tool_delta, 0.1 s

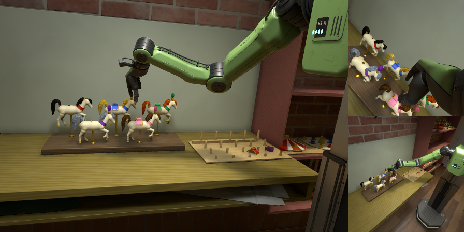R -152 181 989, 6 99 15, -45 -11 88, 27, tips 15 18 125, 15 77 125, 6 43 74, -10 40 66. Base. Camera 412, 2 25 97, 100 -7 0

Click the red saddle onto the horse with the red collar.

R500500500500500500499t500500500i500499500m500500500r500500500 B435500498
